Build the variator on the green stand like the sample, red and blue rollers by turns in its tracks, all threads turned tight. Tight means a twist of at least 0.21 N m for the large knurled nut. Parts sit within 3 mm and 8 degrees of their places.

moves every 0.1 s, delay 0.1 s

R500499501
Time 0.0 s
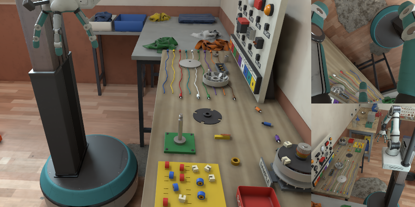C531 R435563441500600500499500600158t500410647i585472647m553573647r447573647l415472647e419435517

B503497500
B509491500
B518482500
B528473501
B535465501
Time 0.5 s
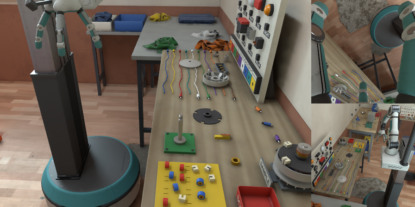C531 R440563437500600500499500600158t500410647i585472647m553573647r447573647l415472647e423435513

B540460501
B543457501
B544457501
B543458501
B540461501
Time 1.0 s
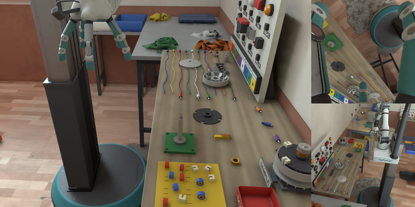C531 R465563413500600500499500600158t500410647i585472647m553573647r447573647l415472647e445435492

B535465501
B528472500
B520480500
B511489500
hold
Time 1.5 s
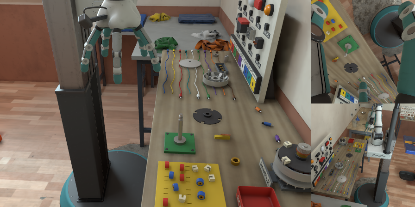C531 R481563398500600500499500600158t500410647i585472647m553573647r447573647l415472647e463434475

hold
hold
hold
hold
hold
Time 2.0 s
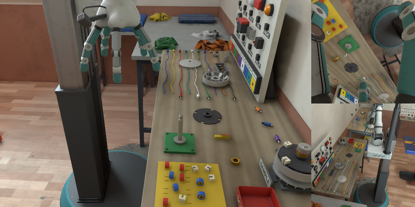C531 R481563398500600500499500600158t500410647i585472647m553573647r447573647l415472647e464435474

hold
hold
R509501513500498500500t500501500i499500500m499499500r501499500l501501500
R519502525500496500500t500505500i495502500m497496500r503496500l505502500
R529504536500496500500t500508500i492503500m495494500r505494500l508502500
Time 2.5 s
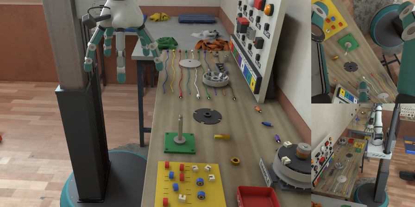C531 R484564401500600500497500600158t500411647i585472647m552572647r448572647l415473647e465434475

R535505544500497500500t500510500i491503500m494492500r506492500l509503500
R537505548500500500500t500507500i496501500m498497500r502497500l504501500
R537505548500503500500t500506502i488504503m493490503r507490503l512504503
R537506548500507499500t500495500i500500499m500500499r500500499l500500499
R538506548500510499500t500498499i498501499m499498499r501498499l502501499
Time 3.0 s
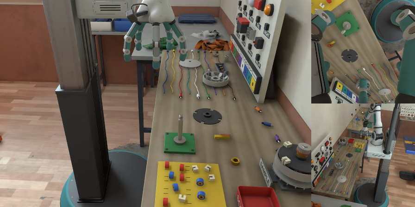C531 R503567425499600500497500600137t500423648i572477648m544562648r456561648l428477648e470430486

R538505547501512499500t500501498
R537506547501513500500t500505499m500499499r500499499
R537506547501512500500t500511501i485505501m491488501r509488501l515505501
R537505547500512499500t500522502i469510500m481474500r519474500l531510500
R536506548500512499500t500499500i503499500m501502500r499502500l497499500
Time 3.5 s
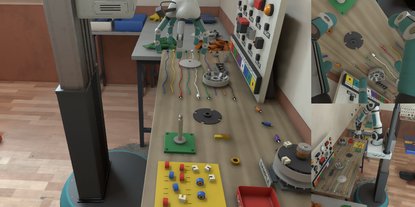C531 R524570451499600500519501598123t500428647i565479647m540555647r460555647l435479647e477429495

R534506550501511499500
R531506552501511499500
R528506553501512499500
R524506555501512499500
R520506556501512500500
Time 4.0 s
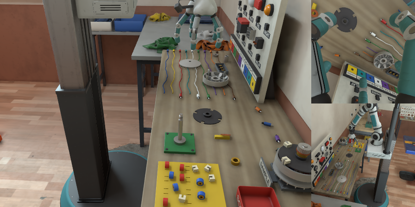C531 R542574480500600499540501591133t500425647i571477647m544560647r456560647l429477647e485429503

R516506557501511500500
R513506558501511499500
R508506559501512499500
R504505559501512500500
R502505560501511500500
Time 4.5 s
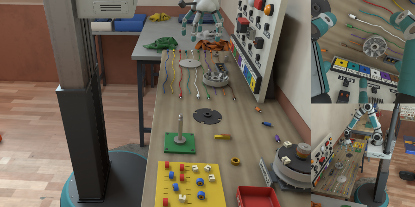C531 R549577512499600499560501580134t500425647i572477647m544560647r456560647l428477647e491431514

R501506560501511499500
R500506560501512499500
R499505559501512500500
R499505559501512500500
R499505560501511500500
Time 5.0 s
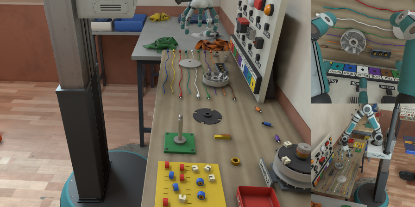C531 R549581546500600499576501565134t500425647i572477647m544560647r456560647l428477647e494433527

R499506560502508500500
R499506559502505500500
R500505558501501500500
R500505556501497500500
R499504546501496500500
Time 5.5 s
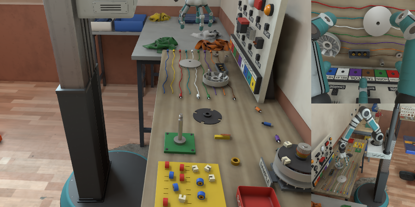C531 R549584579500600499581501558134t500425647i572477647m544560647r456560647l428477647e498439543

R499502532501496500500
R499500515
R500499503
hold
R499499499
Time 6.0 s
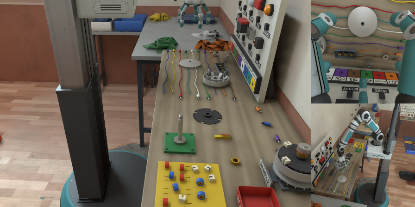C531 R549585591500600500579500562134t500425647i572477647m544560647r456560647l428477647e499443551

hold
hold
R498499498
R498498498
hold
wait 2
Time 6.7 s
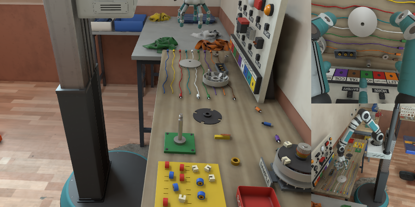C531 R549585591500600500579500562134t500425647i572477647m544560647r456560647l428477647e499443551

R499501499
R499505499e500506501
R499510499e499512500
R499515499e499517500
R499520499e500520501
R499524499e502523502
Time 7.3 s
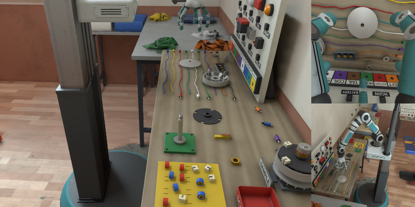C531 R549590591500600500579500562134t500425647i572477647m544560647r456560647l428477647e499448551

R499524498e502523502
R499522498e501522502
R498519499e500520501
R498518499e500520501
R499517499e499519500
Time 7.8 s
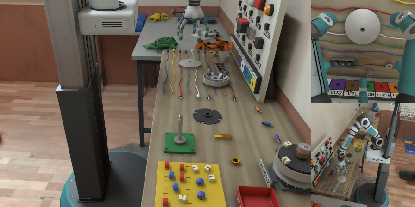C531 R549603591500600500579500562134t500425647i572477647m544560647r456560647l428477647e500460552

R499518499e500520500
R499519499e500521501
R499520499e500521501
R499519499e500521500
R499519499e500521500
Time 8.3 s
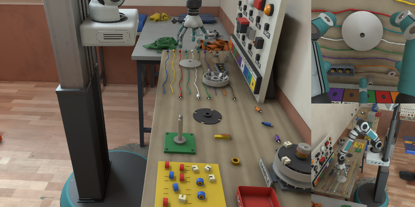C531 R548614591500600500579500562134t500425647i572477647m544560647r456560647l428477647e500471552

R499519499e500521501
R499519499e500520501
R499519499e500520501
R499518499e500520500
R499515499e498519499
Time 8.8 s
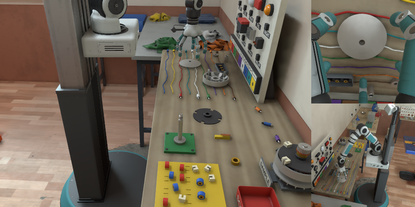C531 R548626591500600500579500562134t500425647i572477647m544560647r456560647l428477647e499482552

R499510499e497515498
R499504499
hold
hold
hold
